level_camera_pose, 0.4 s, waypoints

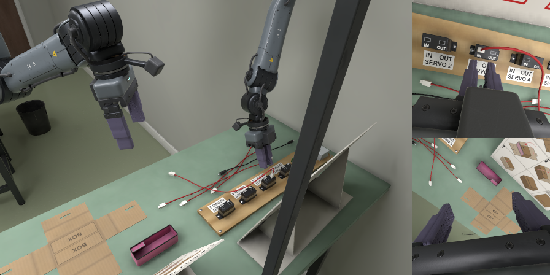R -150 337 481, 16 99 -5, -3 -5 -100, 94. L 211 620 696, 25 91 -33, -78 -2 -63, 16. Base. Camera 708, 1 60 80, 100 -2 0
R462584370516599495497495400094 L553655424525591467422498437016 B500500500

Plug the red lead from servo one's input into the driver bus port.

L533649426491599495433491426016
